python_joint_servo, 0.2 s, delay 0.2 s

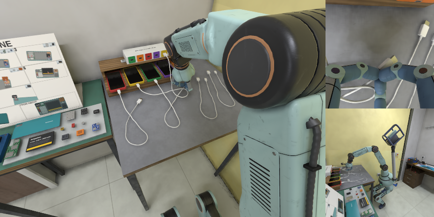R joints 6 13 87 -21 54 126, 564 -132 36, 18 -33 -93, -54 -82 18, 0, tips 0 -9 132, 6 3 129, -7 5 132. Torso joints 23. Base. Head -22 47. Camera 96 180 466, 63 -26 -73, -38 -92 0
arm.servo_j([0.106, 0.232, 1.524, -0.358, 0.950, 2.208])
arm.gripper.move(0.000)
arm.move_thumb(0.000, -0.009, 0.132)
arm.move_index(0.006, 0.003, 0.129)
arm.move_middle(-0.007, 0.005, 0.132)
torso.move(0.023)
base.move(0.000, 0.000, 0.000)
head.move(-0.391, 0.817)

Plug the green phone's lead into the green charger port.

arm.servo_j([0.174, 0.086, 1.676, -0.342, 0.886, 2.090])
arm.move_thumb(0.000, -0.003, 0.128)
arm.move_index(0.001, 0.001, 0.126)
arm.move_middle(0.001, -0.001, 0.125)
